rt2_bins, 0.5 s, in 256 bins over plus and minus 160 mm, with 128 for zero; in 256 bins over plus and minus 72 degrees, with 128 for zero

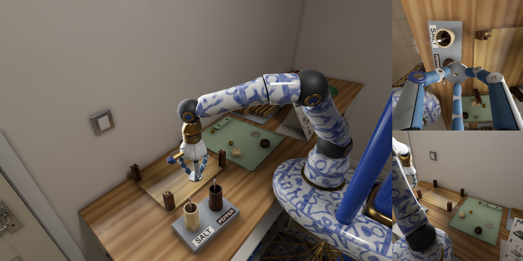R 380 400 237, 0 0 -100, 82 -58 0, 34, tips 0 -26 146, 20 14 146, -23 12 146. Base. Camera -47 794 812, 59 -58 -56, -72 -69 -6

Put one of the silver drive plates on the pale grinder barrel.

0 103 175 116 128 128 127 220 128 129 128 126 127 126 129 128 127 128 128 128
